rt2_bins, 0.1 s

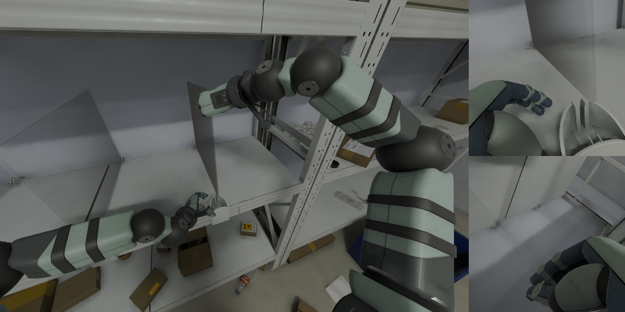R 561 -128 1405, 93 -5 -35, -1 99 -16, 0, tips 13 34 105, 19 45 105, 4 43 105, -10 41 102. L 512 -80 1062, 19 -64 -74, -98 -13 -13, 70, tips 13 2 104, 20 -80 105, 6 -81 105, -8 -34 55. Base. Head -22 36. Camera 136 -33 1552, 75 -30 -58, -37 -93 0

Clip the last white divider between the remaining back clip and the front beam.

0 126 128 126 129 127 128 255 128 128 128 128 128 128 128 128 128 128 128 128 127 131 135 128 128 128 33 128 128 128 128 128 128 128 128 128 128 128 128 128 128 128 128 128
